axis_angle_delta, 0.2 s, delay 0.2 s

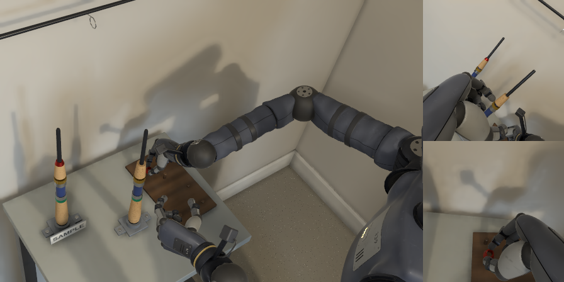R 688 -118 58, 30 26 -92, 64 -77 0, 4, tips 15 32 124, 16 59 126, 6 44 68, -10 41 60, -21 41 54. L 530 114 309, 37 -89 -25, -92 -38 0, 27, tips 15 -17 124, 15 -76 125, 6 -44 74, -10 -41 66, -22 -39 60. Camera 365 773 1303, 13 -65 -75, -90 -39 18

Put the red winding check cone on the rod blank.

right position: -0.5 1.6 8.5; rotation: -0.01 0.06 1.00 7.0; gripper: 0.0; thumb: 0.0 0.5 -0.1; index: 0.1 -0.4 -0.1; middle: 0.0 0.0 0.0; ring: 0.0 0.0 0.0; little: 0.0 0.0 0.0
left position: 0.0 0.0 0.0; gripper: 2.7; thumb: 0.0 0.1 0.0; index: -0.1 0.0 0.0; middle: 0.0 0.0 0.0; ring: 0.0 0.0 0.0; little: 0.0 0.0 0.0
